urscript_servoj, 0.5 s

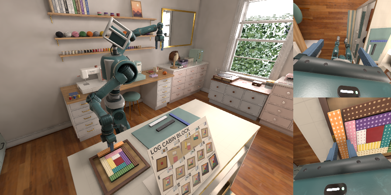R joints -57 -4 86 105 -123 93 -93, -167 -521 897, 0 1 -100, 24 -97 -1, 29. L joints 141 6 -132 48 -33 104 -151, 513 117 1385, 0 0 -100, 0 -100 0, 110. Torso joints 498. Base. Camera -212 -1173 1555, 37 81 -45, 91 -41 0
servoj([-0.9894, -0.0767, 1.5054, 1.8347, -2.1545, 1.6270, -1.6193]) # right
rq_move(188) # right
servoj([2.4545, 0.1065, -2.3119, 0.8347, -0.5705, 1.8159, -2.6333]) # left
rq_move(0) # left
set_torso([0.498])
set_base([0.000, 0.000, 0.0000])

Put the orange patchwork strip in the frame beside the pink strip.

servoj([-0.9790, -0.0706, 1.4891, 1.8126, -2.1685, 1.6060, -1.6243]) # right
rq_move(202) # right
